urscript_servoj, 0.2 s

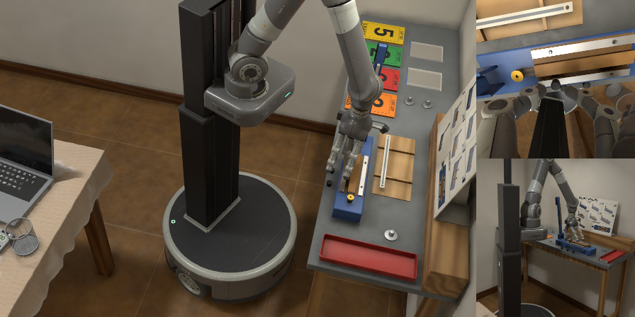R joints -45 21 -35 133 13 37 62, 433 88 107, 0 0 -100, 19 -98 0, 29, tips 0 -27 176, 30 124 157, 0 25 178, -30 125 157. Torso joints 784. Base. Camera 921 -1196 1495, -40 54 -74, 79 61 2
servoj([-0.7864, 0.3670, -0.6029, 2.3177, 0.2289, 0.6417, 1.0875])
rq_move(206)
set_thumb([0.000, -0.027, 0.176])
set_index([0.030, 0.124, 0.157])
set_middle([0.000, 0.025, 0.178])
set_ring([-0.030, 0.125, 0.157])
set_torso([0.784])
set_base([0.000, 0.000, 0.0000])

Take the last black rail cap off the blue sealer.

servoj([-0.7546, 0.3984, -0.5696, 2.3230, 0.2824, 0.6006, 1.0611])
rq_move(205)
set_thumb([0.000, -0.028, 0.176])
set_index([0.030, 0.125, 0.157])
